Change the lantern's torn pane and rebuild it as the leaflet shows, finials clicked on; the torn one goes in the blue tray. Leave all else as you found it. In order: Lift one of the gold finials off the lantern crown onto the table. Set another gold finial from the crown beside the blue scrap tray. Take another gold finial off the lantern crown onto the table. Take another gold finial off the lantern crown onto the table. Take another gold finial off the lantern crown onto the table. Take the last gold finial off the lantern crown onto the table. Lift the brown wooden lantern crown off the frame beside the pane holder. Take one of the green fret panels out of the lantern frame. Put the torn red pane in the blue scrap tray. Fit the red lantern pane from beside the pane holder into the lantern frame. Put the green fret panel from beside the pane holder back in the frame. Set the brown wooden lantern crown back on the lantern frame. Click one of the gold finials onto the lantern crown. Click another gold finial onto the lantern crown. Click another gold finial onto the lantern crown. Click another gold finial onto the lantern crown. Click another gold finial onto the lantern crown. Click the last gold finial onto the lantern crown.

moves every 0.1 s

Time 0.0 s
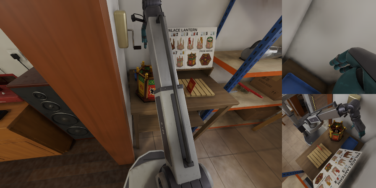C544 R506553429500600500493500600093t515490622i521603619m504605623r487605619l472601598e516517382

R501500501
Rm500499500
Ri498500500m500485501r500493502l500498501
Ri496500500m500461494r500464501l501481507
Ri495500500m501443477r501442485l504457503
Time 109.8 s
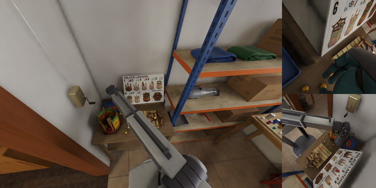C544 R449685396476595480590529531015t515533621i524565623m506562622r492531577l482532570e452627374

R537484466499507492500t500501500i500499500m501500500
R541489470499507492500t500498501i500501500m500502501r500500501l500501502
R546495474499507491500i500501500
R549499477498507491500t500504499i500498500m499498500r500499498l500500499
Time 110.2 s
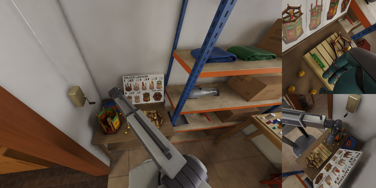C544 R466680383485597482596519521016t515533622i524565623m506563623r492531578l482532570e463624363

R550501479498507491500t500499500i500495500m500501500r499500500l500500501
R550501480499507491500i500497500m500501500
R549503480499507492500i500501500r500500501
R547505482499506492500i500502500
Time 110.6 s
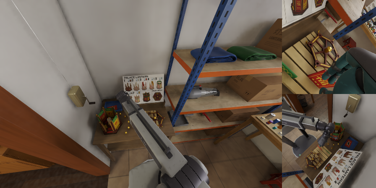C544 R485680375493598482599509513015t515533622i524561623m506563623r491531578l481532571e477626356

R534510487499505493500
R519515493499504494500r500500499
R509511498
R503504500500501499500i500499500
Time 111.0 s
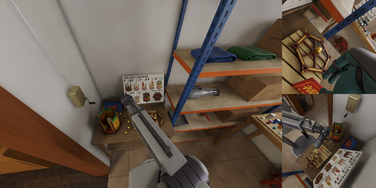C544 R497685370501598481600500506016t515532622i524563623m506563623r491531578l481532571e482631353

hold
hold
R503511501499499499500t500501500m500498500
R505520501t500504500i500497500m500495500
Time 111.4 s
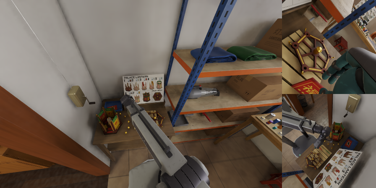C544 R497686370501598481600500506016t515532622i524562623m506563623r491531578l481532571e482633353

R504519501500499500500m500495500
R502513501t500504500m500495500
R501507501t500504500i500497499m500495500
Ri500496499m500495500
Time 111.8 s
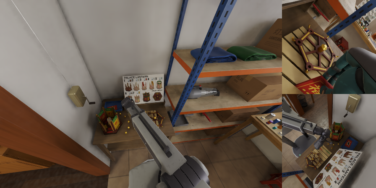C544 R498693370502598481600499507006t515537622i524559622m506556623r491531578l481532571e482638353

Rt500504500i500498500m500495500
Rt500499500i500502501m500499500
Ri500501500
Ri500497499
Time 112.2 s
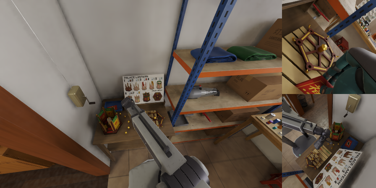C544 R498693370502598481600500507004t515537622i524558622m506554624r491531578l481532571e482638353

Ri500497499m500500499
Ri500502501
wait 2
Ri500498499
Ri500496499
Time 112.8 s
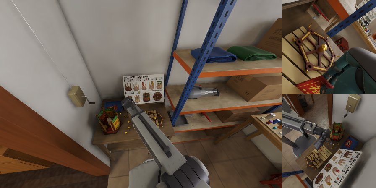C544 R498693370502598481600500507005t515536622i524558622m506555623r491531578l481532571e482638353

hold
Ri500503501
Ri500502500
Ri500498499
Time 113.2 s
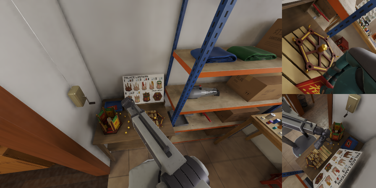C544 R498693370502598481600500507005t515536622i524557622m506555623r491531578l481532571e482638353

Ri500499500
Ri500503501
hold
Ri500499500
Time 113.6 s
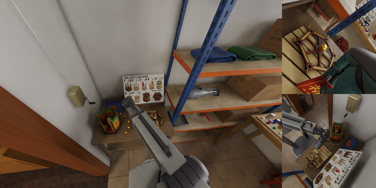C544 R498693370502598481600500507005t515536622i524559622m506555623r491531578l481532571e482638353

Ri500496499
Ri500495499
Ri500496499
Rt500502500i499500500l501500500
